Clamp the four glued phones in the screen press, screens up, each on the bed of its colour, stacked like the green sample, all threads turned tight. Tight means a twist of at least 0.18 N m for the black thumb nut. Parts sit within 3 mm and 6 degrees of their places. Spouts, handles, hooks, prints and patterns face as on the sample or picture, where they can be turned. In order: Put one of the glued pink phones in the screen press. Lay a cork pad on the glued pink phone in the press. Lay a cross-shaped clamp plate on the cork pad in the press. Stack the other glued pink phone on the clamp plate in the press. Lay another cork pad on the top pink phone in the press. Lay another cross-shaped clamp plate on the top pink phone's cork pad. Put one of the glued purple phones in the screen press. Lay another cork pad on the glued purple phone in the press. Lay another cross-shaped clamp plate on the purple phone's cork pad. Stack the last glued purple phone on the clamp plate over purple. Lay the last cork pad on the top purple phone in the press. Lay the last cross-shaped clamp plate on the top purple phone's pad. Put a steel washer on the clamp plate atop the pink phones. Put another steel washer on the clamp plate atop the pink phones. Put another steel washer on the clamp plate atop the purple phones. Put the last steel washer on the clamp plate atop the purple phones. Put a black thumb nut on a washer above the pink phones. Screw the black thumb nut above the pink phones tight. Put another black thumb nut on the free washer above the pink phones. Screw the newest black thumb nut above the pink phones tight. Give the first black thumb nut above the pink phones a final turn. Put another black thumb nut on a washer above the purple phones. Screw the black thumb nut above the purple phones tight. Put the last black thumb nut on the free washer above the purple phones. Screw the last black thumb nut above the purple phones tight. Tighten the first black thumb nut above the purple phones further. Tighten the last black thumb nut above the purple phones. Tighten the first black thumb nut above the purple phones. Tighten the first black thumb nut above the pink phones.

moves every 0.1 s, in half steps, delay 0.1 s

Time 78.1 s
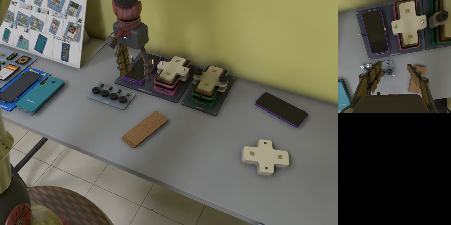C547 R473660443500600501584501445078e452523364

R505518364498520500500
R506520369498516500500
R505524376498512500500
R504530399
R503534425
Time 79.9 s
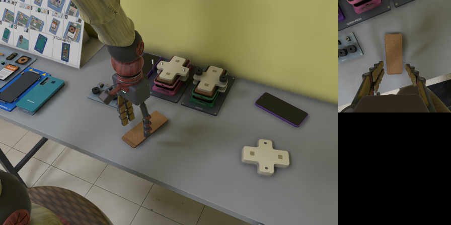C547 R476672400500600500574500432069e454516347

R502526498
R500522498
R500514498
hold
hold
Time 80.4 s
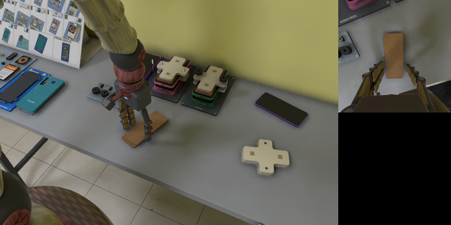C547 R476678401500600500574500432069e455520351

hold
R500496498502500500485
hold
R500498498500500500500
hold
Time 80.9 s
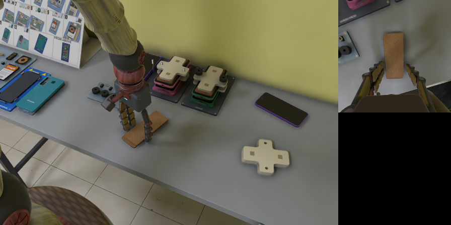C547 R476679401500600501574501432069e456520351

hold
hold
hold
hold
hold
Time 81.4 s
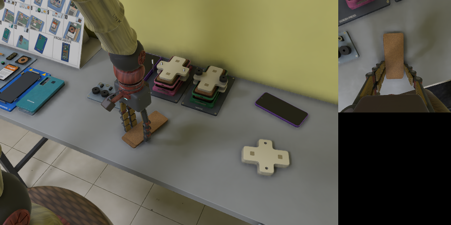C547 R476679401500600500574500432057e456520351

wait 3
R500492498
R500484498
R500470498
R500456500
R500436510
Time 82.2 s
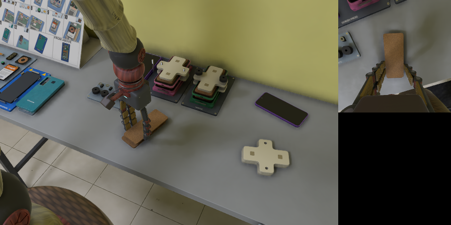C547 R476676401500600501574500432057e455519349

R498424528500498500500
R498428561500494500500
R496442589500488500500
R496466611500484502500
R494484619500480500500
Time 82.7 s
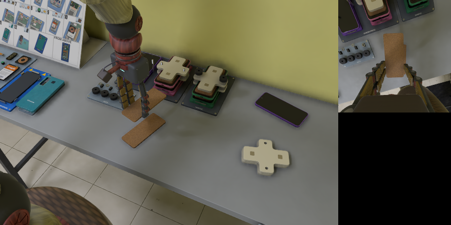C547 R475662409500600501575500434057e451514346

R494496619500478500500
R494496619502478500500
R493496617504480501500
R495496617504480501500
R494498613502486500500
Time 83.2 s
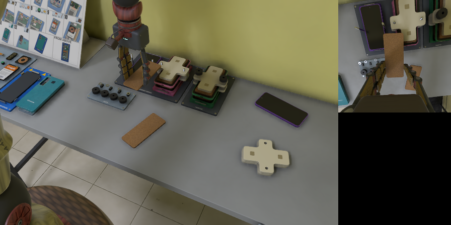C547 R473659442500600499587500450057e452523364

R495500605502490500500
R495504587
R497504565
R499508536
R500508518
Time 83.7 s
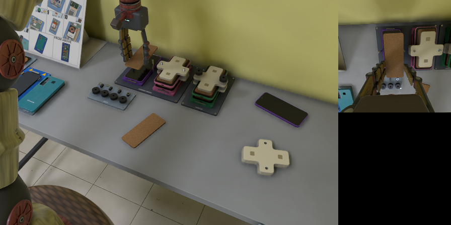C547 R472660465500600499590500457057e452535379

hold
hold
hold
R499504496
R499512496
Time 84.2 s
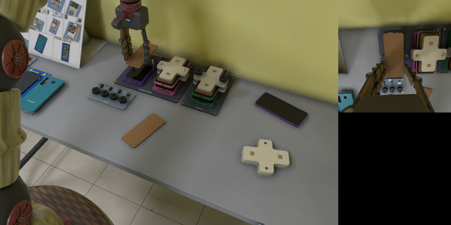C547 R472662470500600500590500457057e452538381

R499530496
R498540498
R498546498
R500538498
R501528496
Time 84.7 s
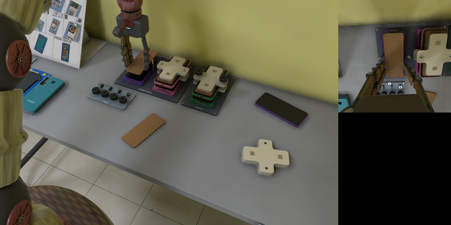C547 R471670470500600500590500457057e452542384

R501514496500500500510
R501502496
hold
hold
R500498498
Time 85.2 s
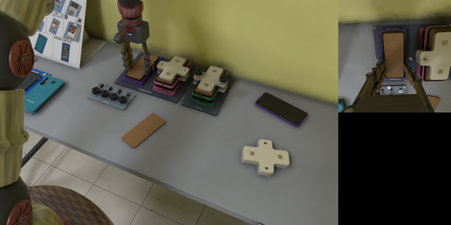C547 R471674469500600500590500457057e453544385

hold
hold
hold
R501486496
R501472496
R506450493
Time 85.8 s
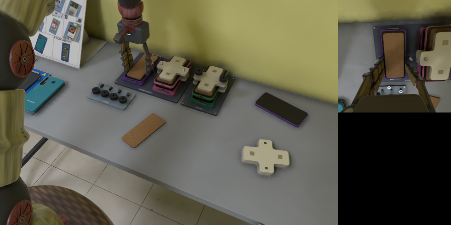C547 R471674469500600500590500457067e453544385

R513434484
R537432458502504500500
R561442431500512500492
R581466410500524500500
R587484401500532500500
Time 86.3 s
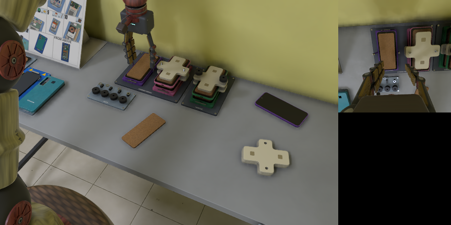C547 R478661462500600501589500454067e455534377

R590500398498540500500
R590500400498546500500
R590504400498550500500
R590502398498554500500
R590504396498556500500
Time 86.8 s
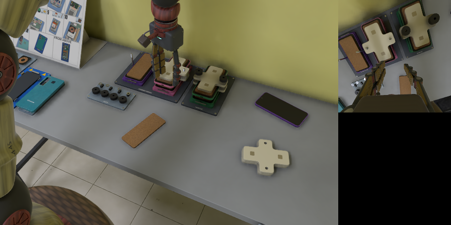C547 R500660438499600501568501426059e465526363

R592504398498556498500
R592504400498556498500
R590504400498556500500
R590504400500554500500
R590506398500550498500
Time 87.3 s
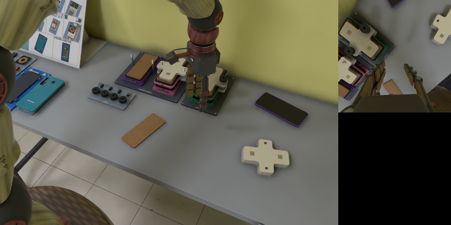C547 R523662414499600501525501403059e475523351

R592504398498544498500
R590504400498540498500
R584510407498532500500
R574516415498522500500
R558524434
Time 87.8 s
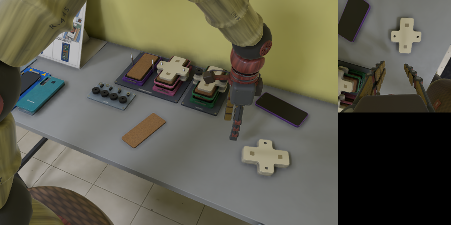C547 R546664389500600502488501401059e486524340

R540528455
R519524477
R506516493498500498500
R498506500
hold
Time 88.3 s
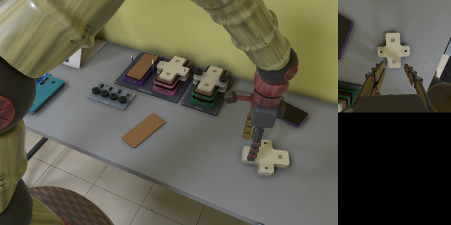C547 R556670379499600501483501401059e494528338

hold
hold
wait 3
R496496501
R495496503
hold
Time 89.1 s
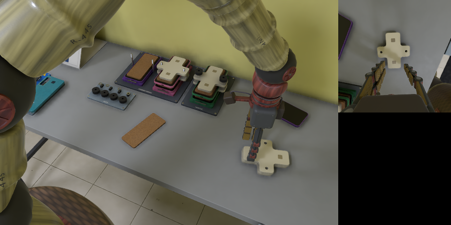C547 R556671379500600500483500401059e494528338

R498498500
hold
hold
R498502500
R500510500
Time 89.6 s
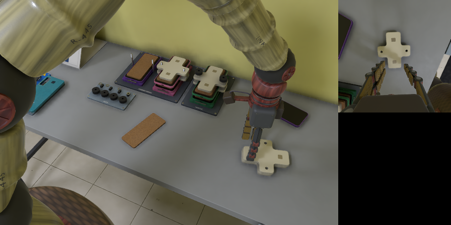C547 R555671379500600500483500401059e494528338

R500520500
R500524500
R498522498
R496514497
hold
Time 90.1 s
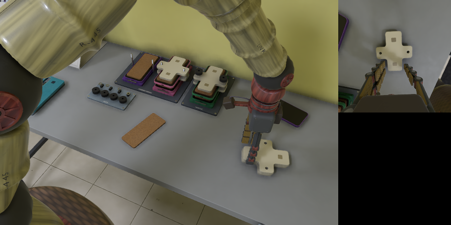C547 R556676380500600500483500401059e496531340

hold
hold
R498498500500500500484
hold
hold
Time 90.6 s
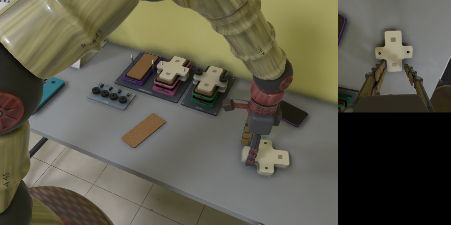C547 R556677379500600500483500401059e496531340

hold
hold
hold
hold
hold
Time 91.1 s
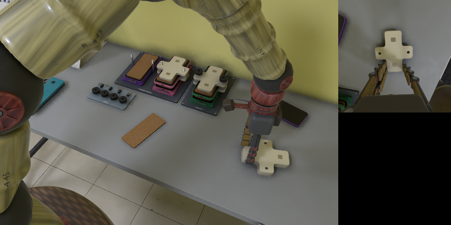C547 R556677379500600500483500401048e496531340

hold
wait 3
R498492500
R498486500
R498470502
R495454503
